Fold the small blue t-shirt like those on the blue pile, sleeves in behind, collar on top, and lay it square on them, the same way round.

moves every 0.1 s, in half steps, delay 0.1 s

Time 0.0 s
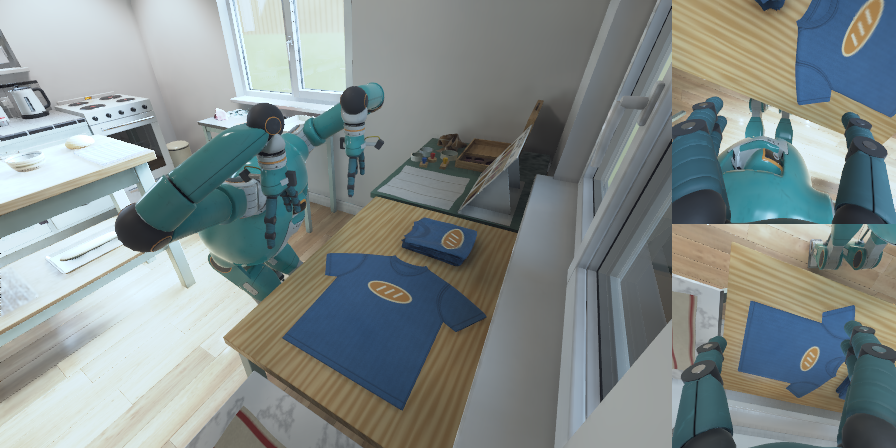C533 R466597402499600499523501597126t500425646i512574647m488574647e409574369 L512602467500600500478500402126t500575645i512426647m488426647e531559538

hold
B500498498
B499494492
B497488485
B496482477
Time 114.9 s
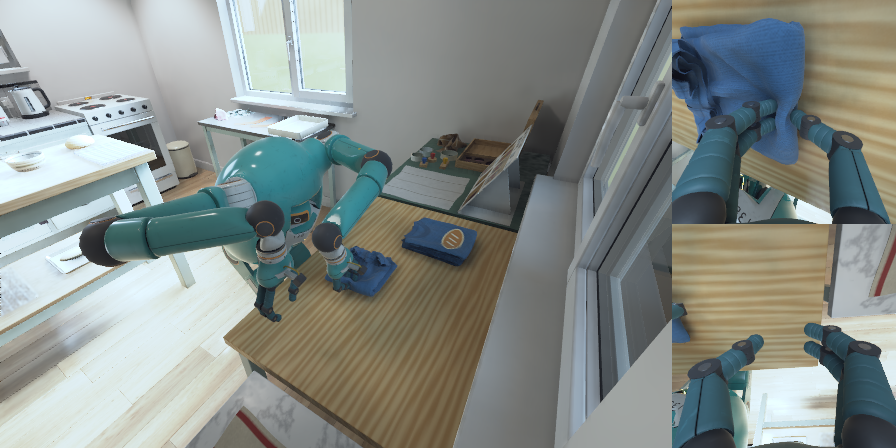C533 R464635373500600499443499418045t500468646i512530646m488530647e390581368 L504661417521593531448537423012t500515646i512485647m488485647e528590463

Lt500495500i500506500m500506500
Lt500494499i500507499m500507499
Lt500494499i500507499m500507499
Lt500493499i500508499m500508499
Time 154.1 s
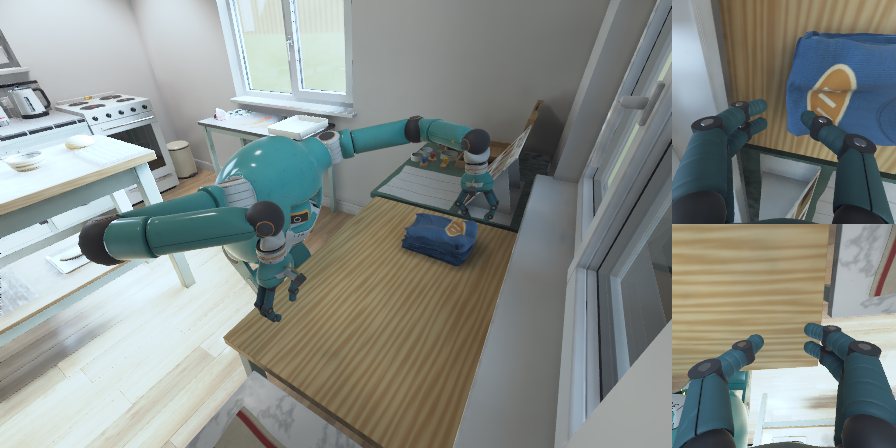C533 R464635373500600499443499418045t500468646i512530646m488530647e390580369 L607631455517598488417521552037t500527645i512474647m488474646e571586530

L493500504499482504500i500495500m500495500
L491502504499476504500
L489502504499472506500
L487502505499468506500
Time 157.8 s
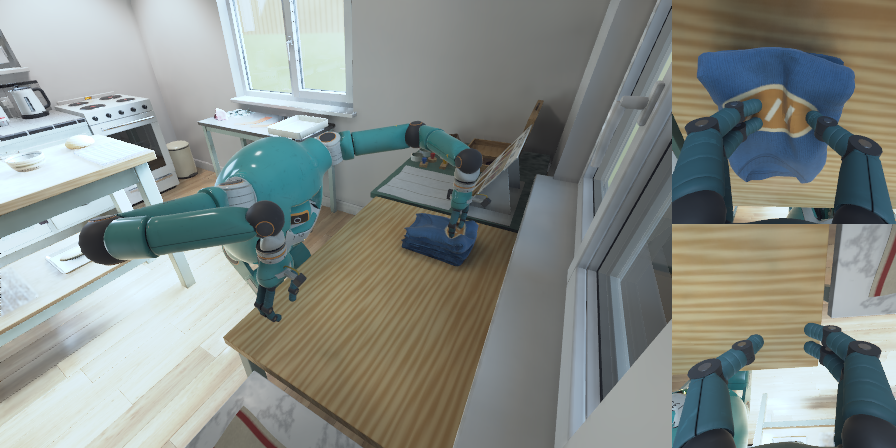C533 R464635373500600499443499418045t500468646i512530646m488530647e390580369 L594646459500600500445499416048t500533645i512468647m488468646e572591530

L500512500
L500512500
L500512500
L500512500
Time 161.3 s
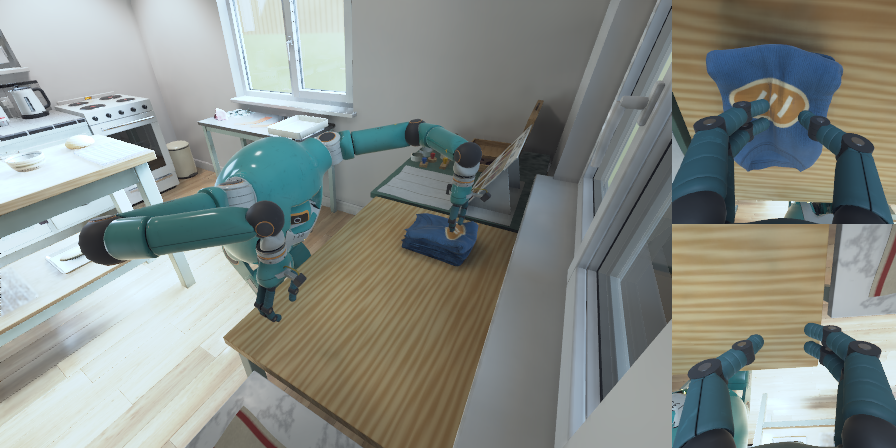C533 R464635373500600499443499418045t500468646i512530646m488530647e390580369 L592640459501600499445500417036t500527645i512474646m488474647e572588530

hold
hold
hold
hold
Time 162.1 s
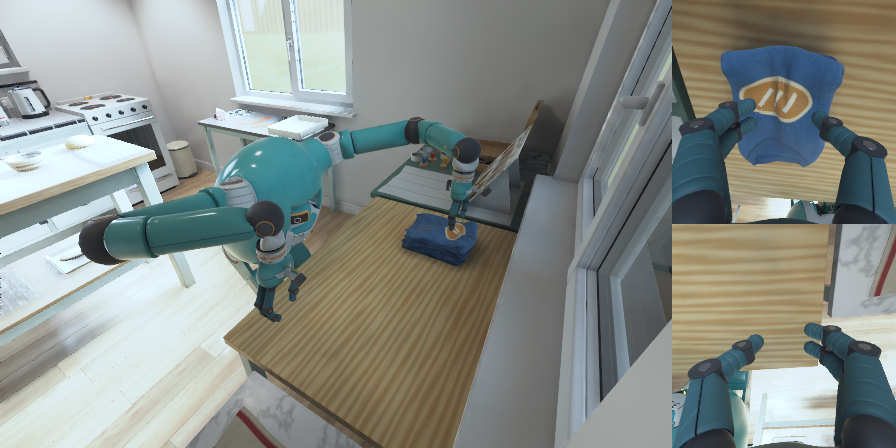C533 R464635373500600499443499418045t500468646i512530646m488530647e390580369 L593638460505600503445505417062t500540646i512462647m488461647e571587530

L506510507511500494500
L505512505513500493500
L502514502513500495500
L502514500511500496500
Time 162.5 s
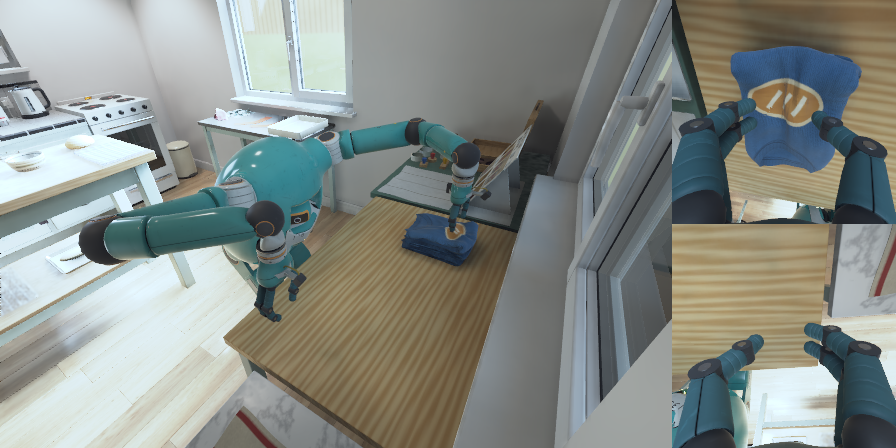C533 R464635373500600499443499418045t500468646i512530646m488530647e390580369 L595640461510599513446516418062t500540646i512462647m488461647e571587526

L500516502509500494500
L500520502509500494500
L500530500507500496500
L499534496
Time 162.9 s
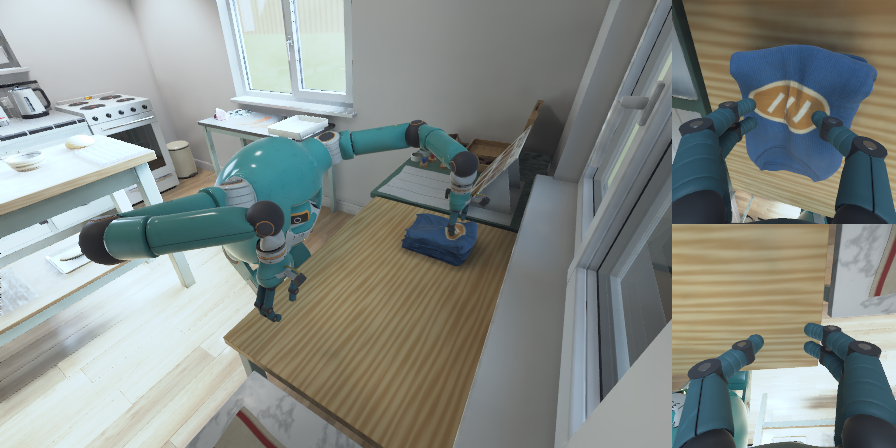C533 R464635373500600499443499418045t500468646i512530646m488530647e390580369 L595644462513597519446523419062t500540646i512462647m488461647e571588523

L497524495
L495508495
L494500493
L494500493
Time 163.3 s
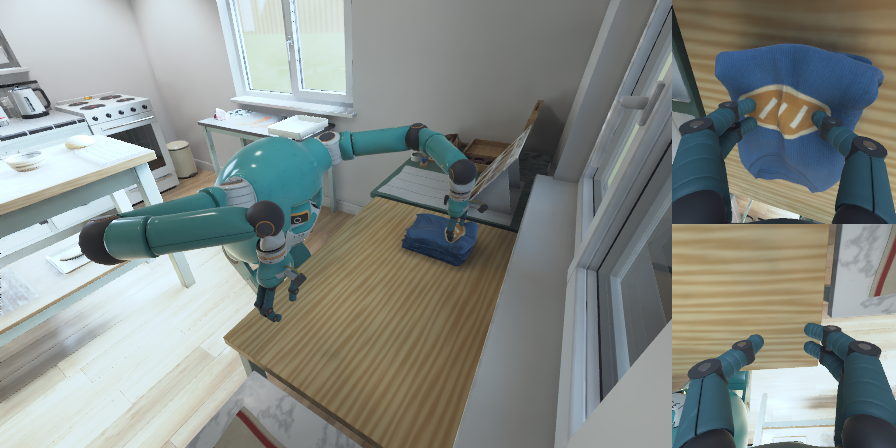C533 R464635373500600499443499418045t500468646i512530646m488530647e390580369 L594648461513597520446524419061t500540646i512462647m488461647e571590522

L496500493
L496500493
L494500493
L495498495
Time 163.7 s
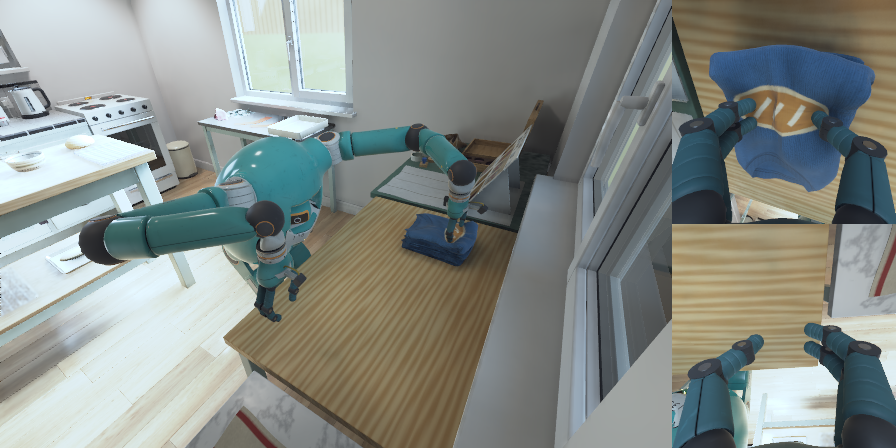C533 R464635373500600499443499418045t500468646i512530646m488530647e390580369 L593648459513597520446524419061t500540646i512462647m488461647e571590520

L497490496
L497482496498500500500
L500478498496500503500
L500478500496500503500
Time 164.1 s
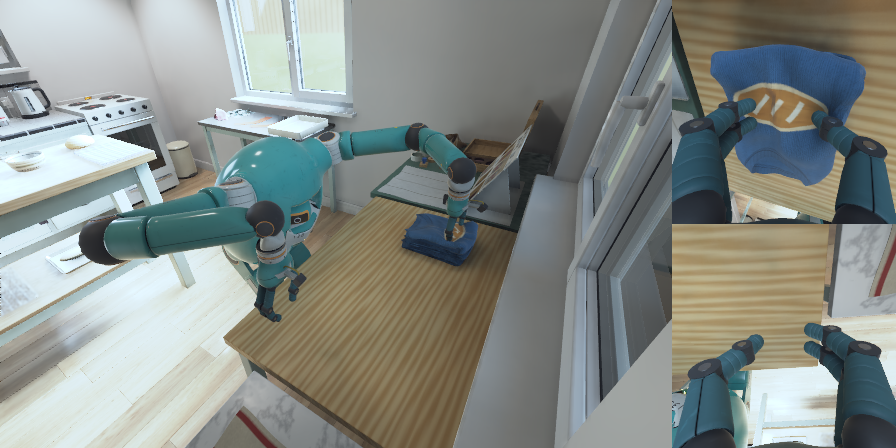C533 R464635373500600499443499418045t500468646i512530646m488530647e390580369 L592645458513597519446523419061t500540646i512462647m488461647e571589520

L500486500
L500496500498500500500
L500500500
hold
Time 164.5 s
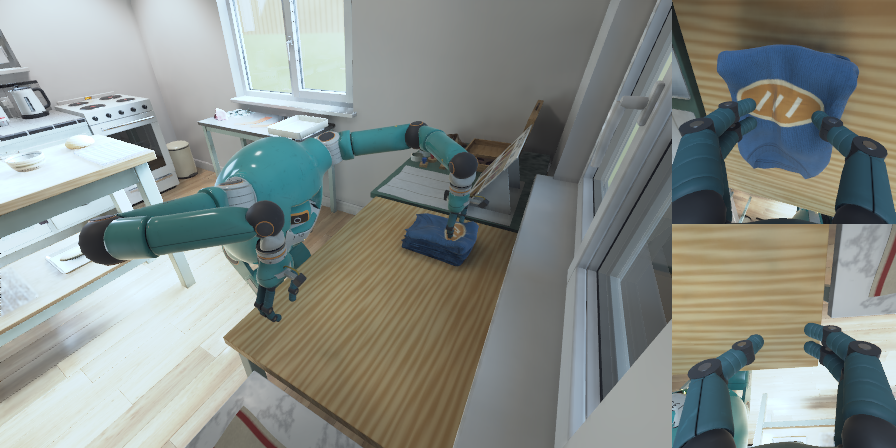C533 R464635373500600499443499418045t500468646i512530646m488530647e390580369 L593643458512598517446521418062t500540646i512462647m488461647e571588521

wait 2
L500500502495500505500
L503500505487500509500
L504500509484500511500
L504500507484500511500
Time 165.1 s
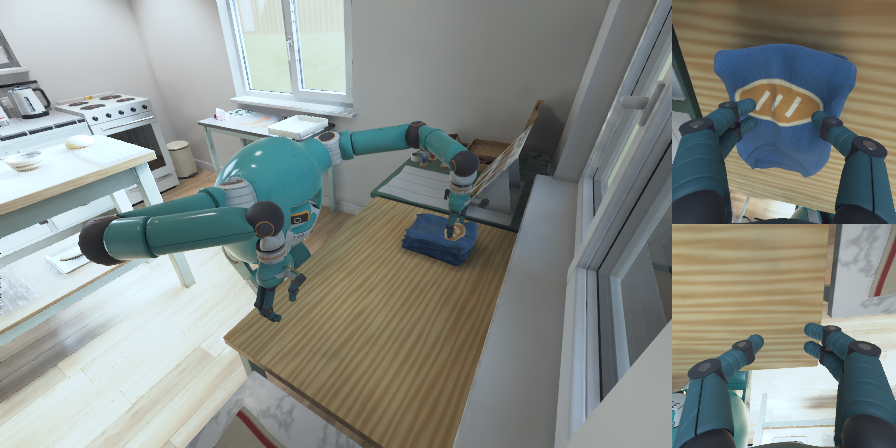C533 R464635373500600499443499418045t500468646i512530646m488530647e390580369 L593643458509599513445515418062t500540646i512462647m488461647e571589523

L503500505484498511500
L501502506484500511500
L502502508484500509500
L504502507484500509500
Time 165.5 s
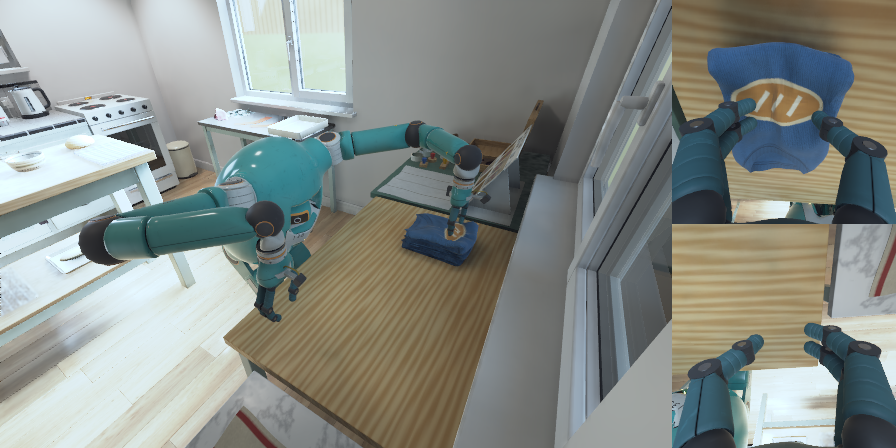C533 R464635373500600499443499418045t500468646i512530646m488530647e390580369 L593643460500600501445501417062t500540646i512462647m488461647e572590530

L503502505484500511500
L503506505484500511500
L503518505484500511500
L503528505486500511500
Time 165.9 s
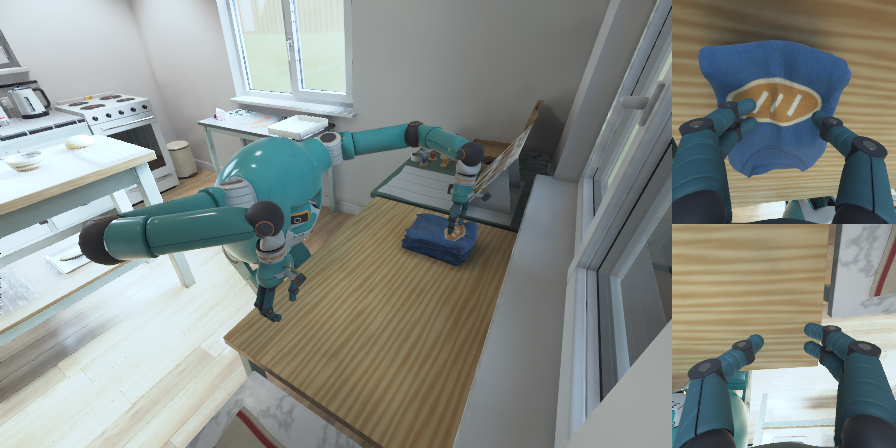C533 R464635373500600499443499418045t500468646i512530646m488530647e390580369 L593644461492599489445486417062t500540646i512462647m488461647e572592537

L503522505491500506500
L506508507
L506500507
L506500507m500499500
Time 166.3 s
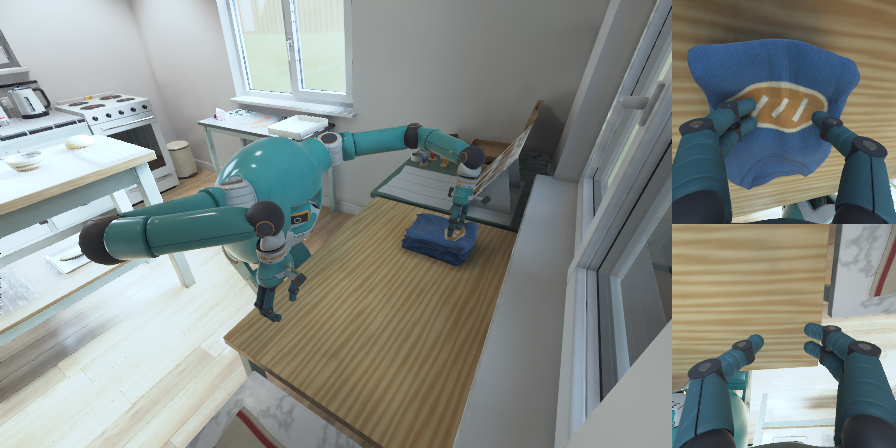C533 R464635373500600499443499418045t500468646i512530646m488530647e390580369 L594648462488598482446478419061t500540646i512462647m488462647e572595541

L506500507
L506500509
L506500509
L506498507
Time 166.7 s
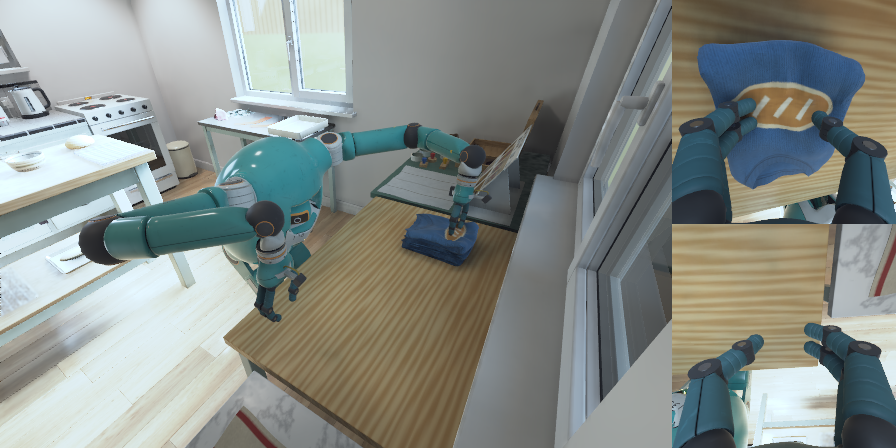C533 R464635373500600499443499418045t500468646i512530646m488530647e390580369 L595647463488598482446478419062t500540646i512462647m488461647e572595542

L503484505502500500500
L501470504505500497500
L498462502507500494500
L496462501509500494500e499474486
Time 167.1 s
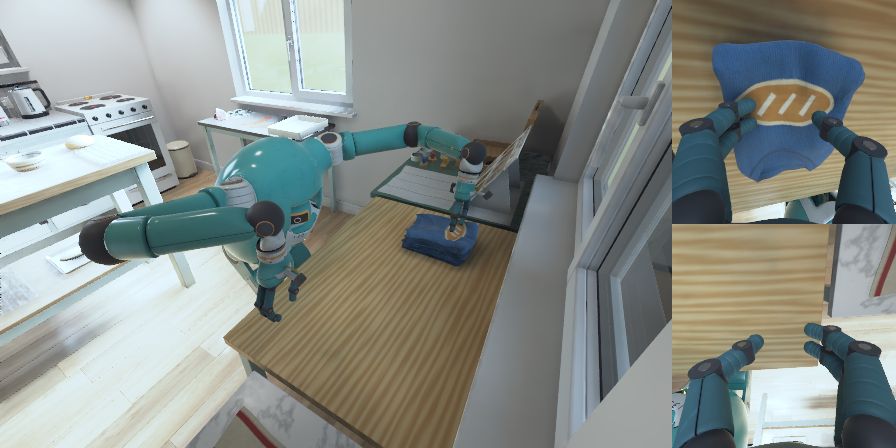C533 R464635373500600499443499418045t500468646i512530646m488530647e390580369 L596643465489598484446481418062t500540646i512462647m488461647e572593542

L495464503509500494500e498474488
L491464504511500494500e496476491
L487466505511500494500e496480493
L485466505509500494500e497482495
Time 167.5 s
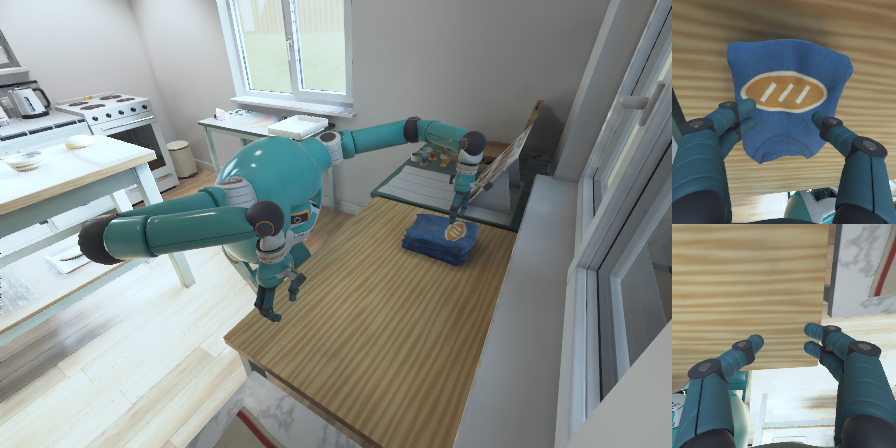C533 R464635373500600499443499418045t500468646i512530646m488530647e390580369 L595636466493599490445488417062t500540646i512462647m488461647e572589540

L489478504505500497500e498488498
Le498492500
hold
L502500500500500500500
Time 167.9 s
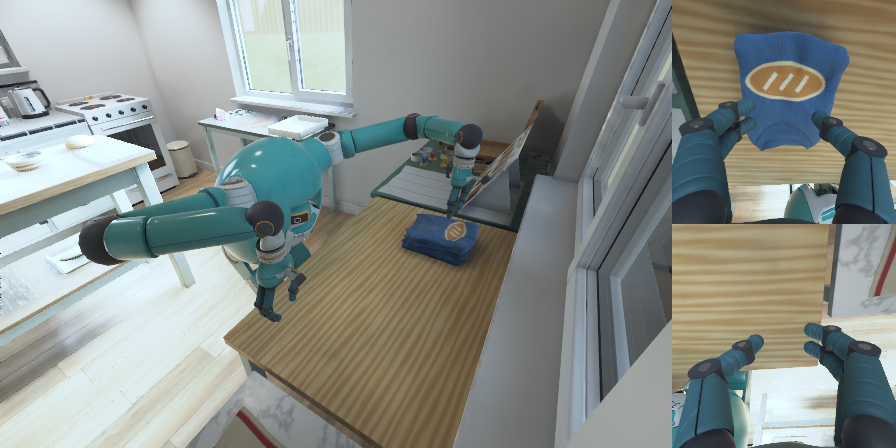C533 R464635373500600499443499418045t500468646i512530646m488530647e390581369 L593632467496600495445493417062t500540646i512462647m488461647e571586539

Rt500496500i500504500m500504500 L500498500t500504500i500495500m500496500
R500498500t500488500i500513500m500512500 L495496505t500512500i500487500m500488500
Rt500480500i500520500m500520500 L492494512t500520500i500480500m500480500
R498496502t500475500i500526500m500525500 L486490521502500498500t500525500i500476500m500475500
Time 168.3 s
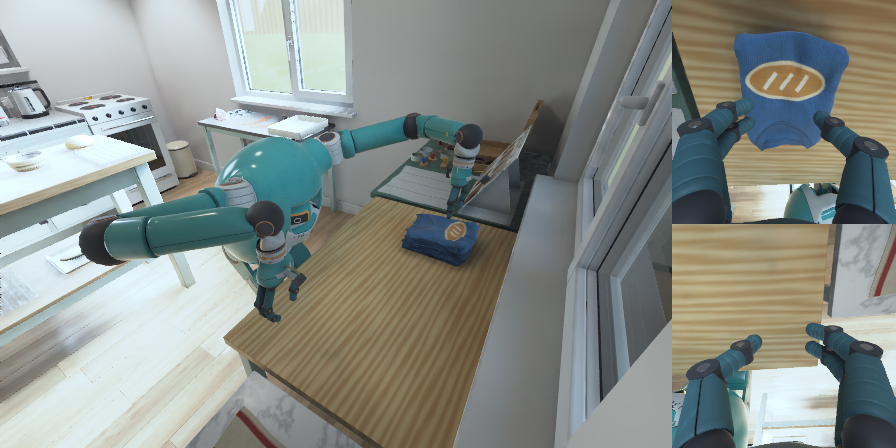C533 R464635373500600499443499418053t500464646i512534647m488534647e390581369 L592631467496600495445493417070t500544646i512457647m488457647e571585540

R498494502t500473499i500525500m500526499 L481486528t500522500i500480500m500479500
R498492500t500478500i500525500m500525499 L477482535502500500500i500485500m500486500
R498492500t500486500m500517499 L473482538504498499500t500507499i500491499m500491499
R496492503 L472482541t500505499
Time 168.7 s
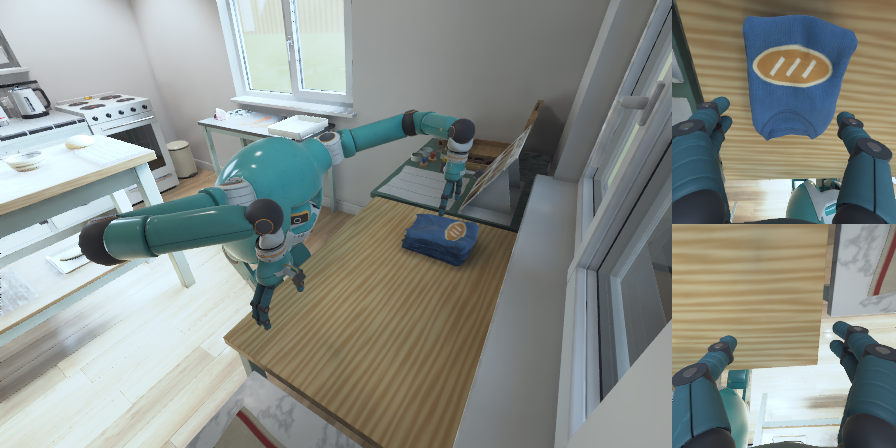C533 R464634373500600499443499418114t500433646i512565647m488565647e390580369 L589628473497600495445495417124t500571646i512431647m488430647e570584546

R496492503t500496500 L472482541502500498500t500503499
R496492503 L472484541504500497500t500501500
R496492503 L473486540
R498492500 L473488540504500499500
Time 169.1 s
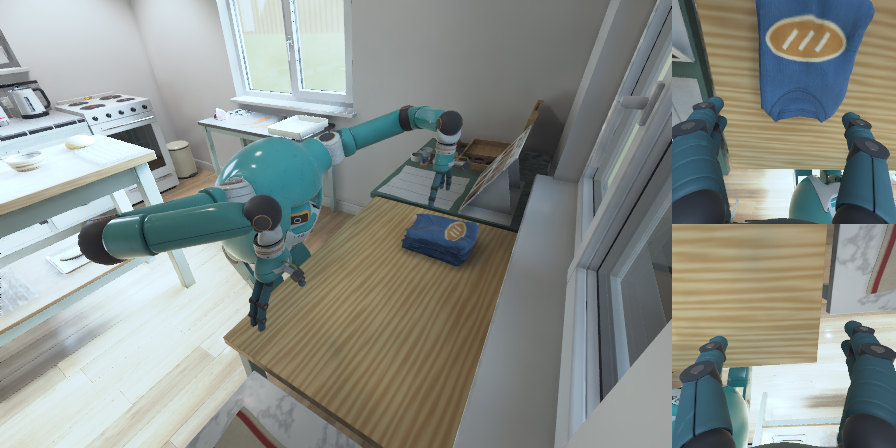C533 R463632374500600499443499418126t500425646i512574647m488574647e389580369 L582624483500600498446498416126t500575645i512426647m488426647e567581556

R498492500 L472492541
R496492503502500500500 L472494541502498500500
R496492503 L470496543
R496492503 L470496543502498500500
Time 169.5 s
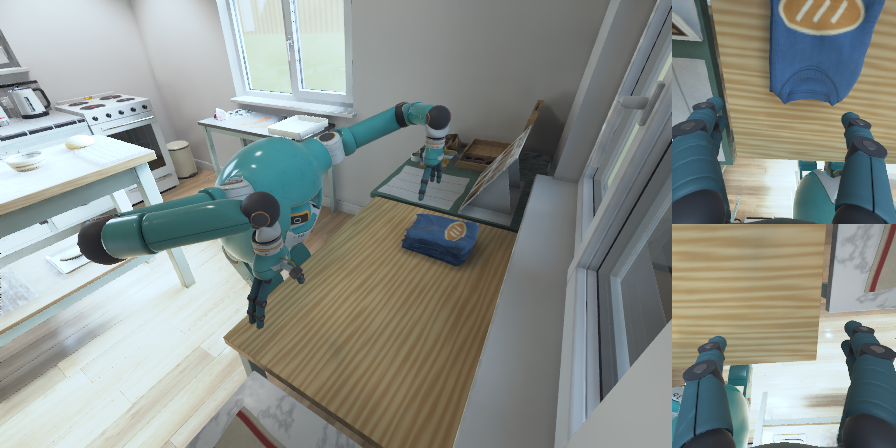C533 R463630374500600500443500418126t500425646i512574647m488574647e388580369 L576623492500600499447500415126t500575646i512426647m488426647e564580565

R496492503 L472496541
R496494503 L472498541500498502500
R496494503 L472498542500496502500
R496492503 L470498543
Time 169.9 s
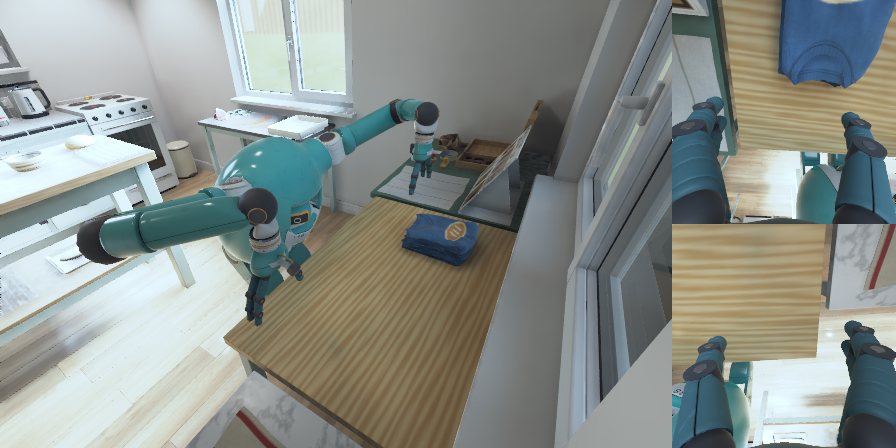C533 R462628375500600500443500418126t500425646i512574647m488574647e388581370 L569622501500600500448500415126t500575646i512426647m488426647e559579574

R496490503 L470498541500498500500
R498492502 L470498543500498500500
R498492502 L472498542500498500500
R496492503 L475498538500498502500
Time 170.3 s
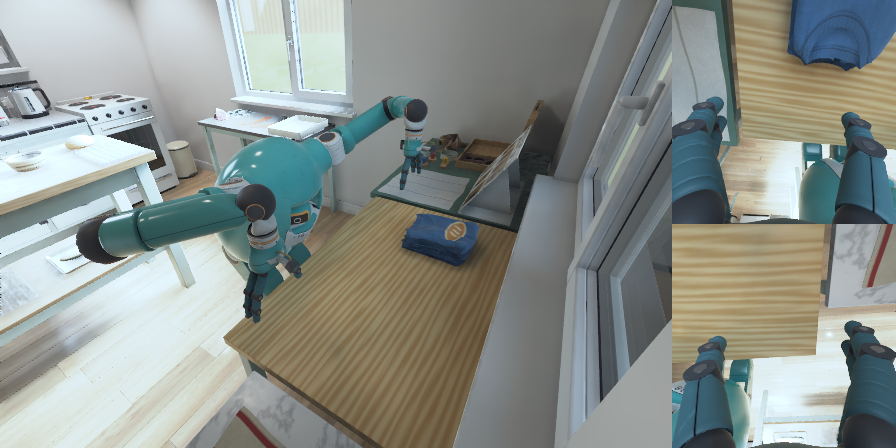C533 R461627375500600500443500418126t500425646i512574647m488574647e388580370 L563622509501600500449500414126t500575646i512426647m488426647e554579581

R496494501 L478500531500498502500
R498496500 L482500524
L487500517500498500500
R500498500 L494500509
